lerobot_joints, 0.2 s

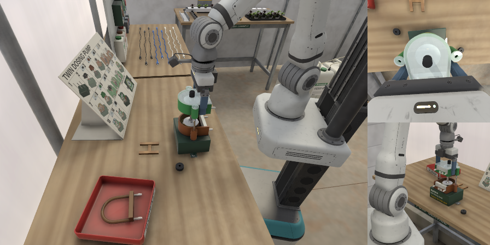R joints -31 9 118 0 52 13, 419 213 174, 0 -1 -100, 31 -95 1, 92. Torso joints 484. Base. Camera 388 801 575, 10 -76 -64, -99 -16 3
{"j1.pos": -30.9, "j2.pos": 9.1, "j3.pos": 118.5, "j4.pos": -0.4, "j5.pos": 52.4, "j6.pos": 13.0, "grip.pos": 83, "t1.pos": 484.3, "forward.pos": 0.0, "left.pos": 0.0, "turn_left.pos": 0.0}

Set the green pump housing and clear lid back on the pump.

{"j1.pos": -31.1, "j2.pos": 9.3, "j3.pos": 118.9, "j4.pos": -0.5, "j5.pos": 51.8, "j6.pos": 13.1, "grip.pos": 74, "t1.pos": 484.4, "forward.pos": 0.1, "left.pos": 0.0, "turn_left.pos": 0.0}
